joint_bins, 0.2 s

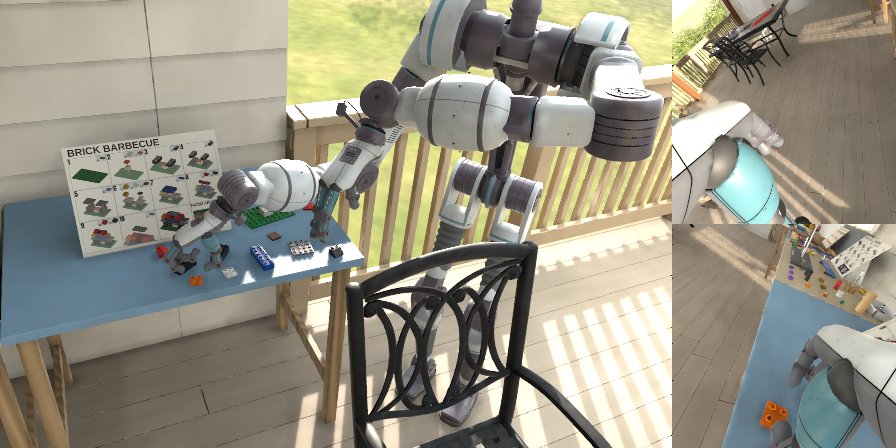R joints 28 18 11 86 -2 -70 36, 724 -522 815, 11 7 -99, 70 -71 3, 29, tips 24 24 133, 25 92 135, 9 54 93. L joints 107 18 -99 102 -123 80 -90, 682 -127 1126, 0 0 -100, -100 0 0, 119, tips 21 13 152, 30 -130 154, 6 -130 154. Torso joints 551. Base. Camera 1585 393 1803, -72 -42 -56, -54 84 7

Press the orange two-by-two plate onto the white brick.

128 128 128 127 128 129 128 62 128 128 128 128 128 128 128 128 128 128 128 128 128 128 128 128 255 128 128 128 128 128 128 128 128 128 128 128 128 128
